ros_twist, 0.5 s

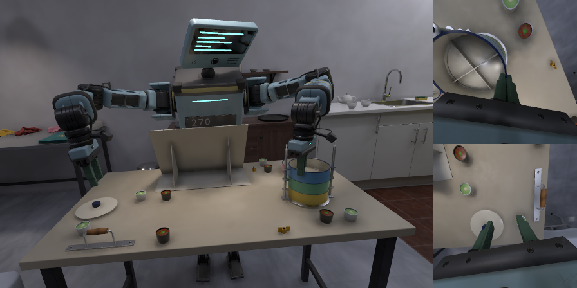R 561 -398 985, -2 14 -99, 99 14 0, 50. L 553 291 954, -1 0 -100, 67 -74 -1, 2. Base. Camera 1263 -31 1287, -96 4 -29, 6 100 -5

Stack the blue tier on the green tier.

right_twist: {linear: {x: 0.000, y: 0.000, z: 0.000}, angular: {x: 0.00, y: 0.00, z: 0.00}}
right_gripper: {position: 0.050}
left_twist: {linear: {x: 0.000, y: 0.000, z: -0.002}, angular: {x: 0.00, y: 0.00, z: 0.02}}
left_gripper: {position: 0.030}
cmd_vel: {linear: {x: 0.000, y: 0.000}, angular: {z: 0.000}}
